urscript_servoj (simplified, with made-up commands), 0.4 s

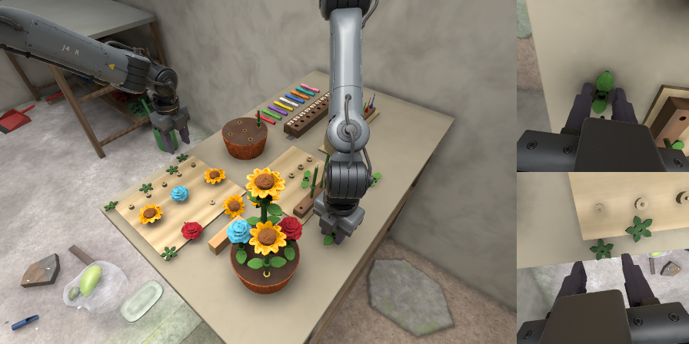R joints 26 35 -127 98 -4 -55 89, 16 -175 56, 0 0 -100, 55 -84 0, 48. L joints 19 -4 -25 35 -1 -60 -38, 424 130 15, -6 10 -99, -89 -45 0, 29. Torso joints 723. Base. Camera 723 -150 601, -67 22 -71, 32 95 -2
right: servoj([0.4484, 0.6153, -2.2108, 1.7118, -0.0635, -0.9668, 1.5553])
right: rq_move(124)
left: servoj([0.3352, -0.0709, -0.4342, 0.6178, -0.0149, -1.0454, -0.6582])
left: rq_move(176)
set_torso([0.723])
set_base([0.000, 0.000, 0.0000])

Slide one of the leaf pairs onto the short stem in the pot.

left: servoj([0.3325, -0.0701, -0.4452, 0.6241, -0.0059, -1.0489, -0.6550])
left: rq_move(222)
